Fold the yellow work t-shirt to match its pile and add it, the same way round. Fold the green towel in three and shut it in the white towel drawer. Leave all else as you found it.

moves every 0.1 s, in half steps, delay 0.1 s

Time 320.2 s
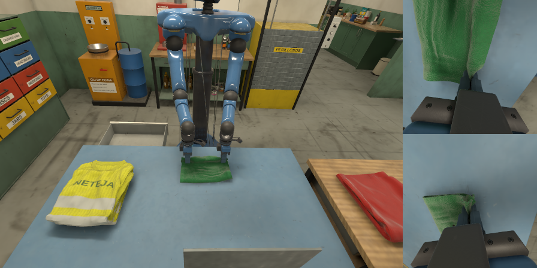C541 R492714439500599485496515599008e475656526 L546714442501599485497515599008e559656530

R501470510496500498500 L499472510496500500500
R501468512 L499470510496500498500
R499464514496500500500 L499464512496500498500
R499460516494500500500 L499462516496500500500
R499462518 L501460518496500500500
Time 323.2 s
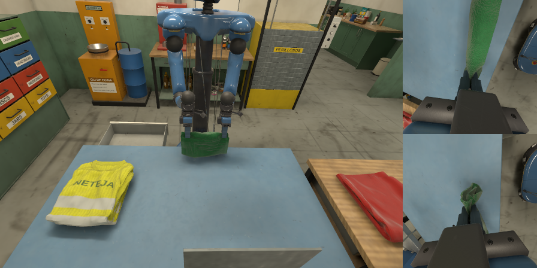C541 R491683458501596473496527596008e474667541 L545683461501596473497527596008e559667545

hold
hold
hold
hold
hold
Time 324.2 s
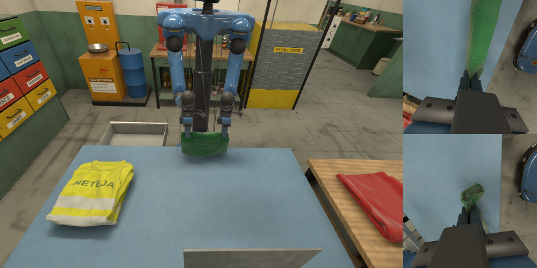C541 R491683458501596473496527596008e474667541 L545683461501596473497527596008e559667545

hold
hold
hold
hold
hold
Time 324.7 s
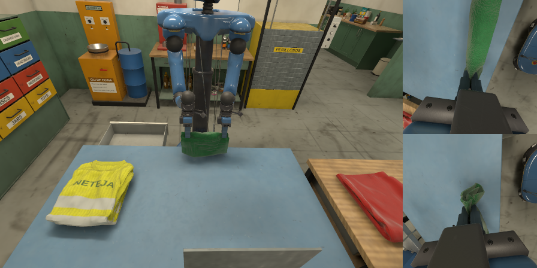C541 R491683458501596473496527596008e474667541 L545683461501596473497527596008e559667545

hold
hold
hold
hold
hold
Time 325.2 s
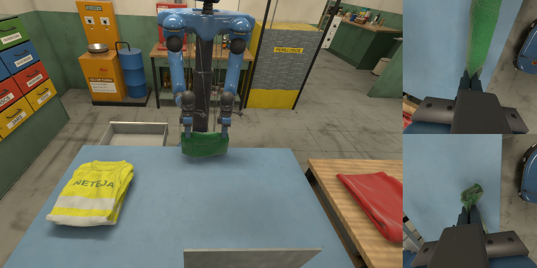C541 R491683458501596473496527596008e474667541 L545683461501596473497527596008e559667545

hold
hold
hold
hold
hold
hold
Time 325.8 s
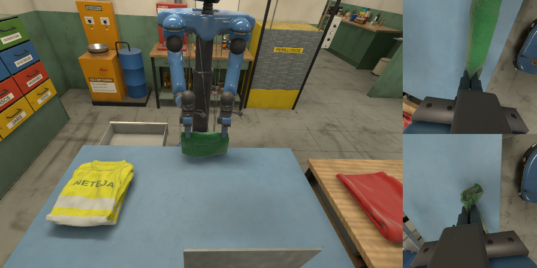C541 R491683458501596473496527596008e474667541 L545683461501596473497527596008e559667545

hold
hold
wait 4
B500499499
B499496499
B497490500
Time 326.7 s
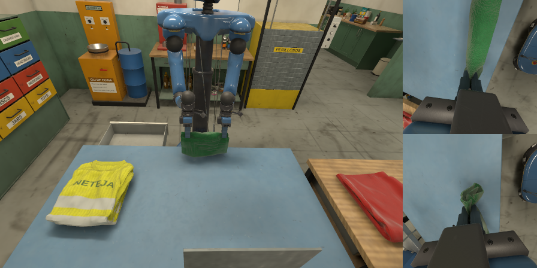C541 R491683458501596473497527596008e474667541 L545683461501596473497527596008e559667545

B496484501
R496498502 B495479500
B494474500
B492468500
B491463500
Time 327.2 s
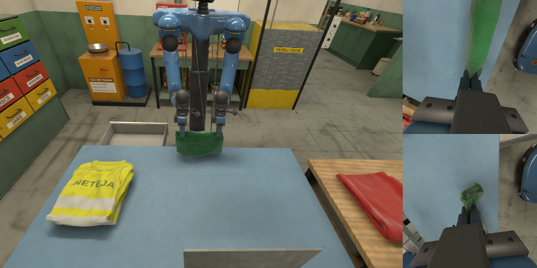C541 R482683460501596473497527596008e464667543 L535683463501596473497527596008e550667547

B491460500
B490457500
B489453500
B488449500
B488447501
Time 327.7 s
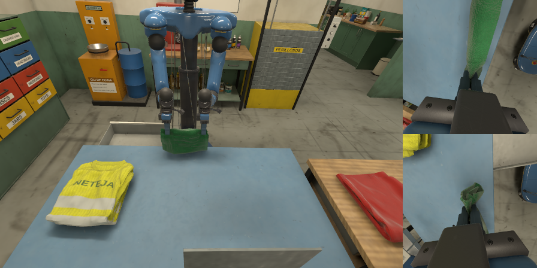C541 R456683466501596473497527596008e435667549 L509684469501596473497527596008e520667553

B487445501
B487444500
B486443500
B486443500
B487444500
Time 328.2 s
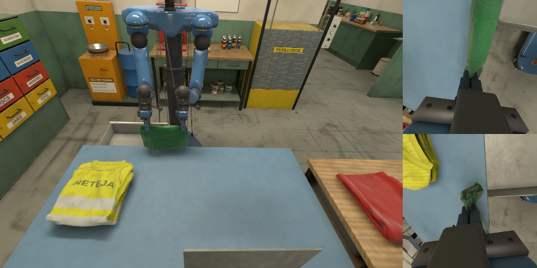C541 R427683471501596473496527596008e410667554 L481683474501596473496527596008e495667558

B487445500
B487446500
B488448500
B489451500
B489454500
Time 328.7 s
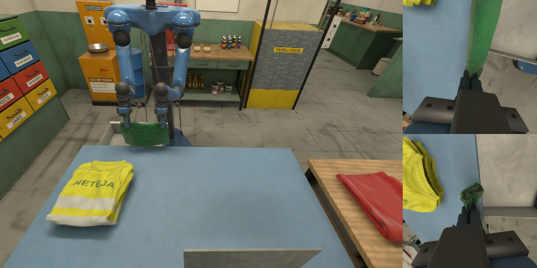C541 R396683477501596473496527596008e379667560 L450683480501596473496527596008e464667564

B490458500
B491462500
B492466500
B493471500
B494476500
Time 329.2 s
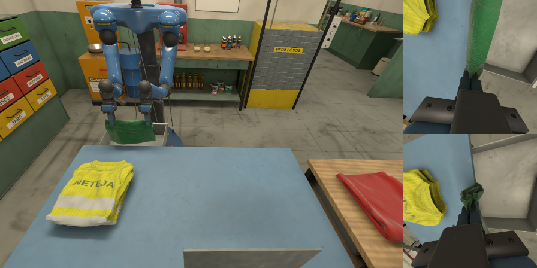C541 R373683482501596473496527596008e356667565 L427683485502596473496527596008e441667569

B495481500
B497486501
B498492501
hold
hold
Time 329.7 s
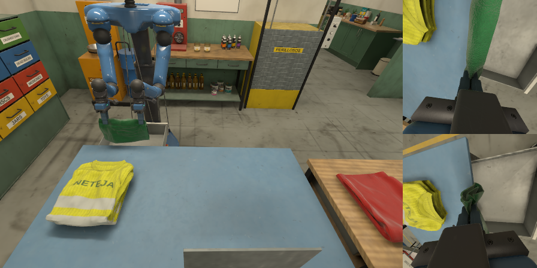C541 R364683484501596473496527596008e347667567 L417683487502596473496528596008e432667571

hold
hold
hold
hold
hold
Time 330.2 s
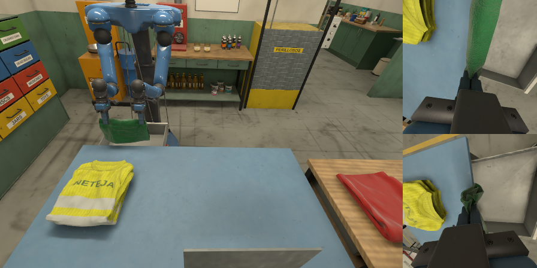C541 R364683484501596473496527596008e347667567 L418683487501596473496527596008e432667571

hold
hold
R500518504500500500500 L500518504502500500500
R499536508502500500500 L499536508
R499544510504500500500 L499542508502500500500
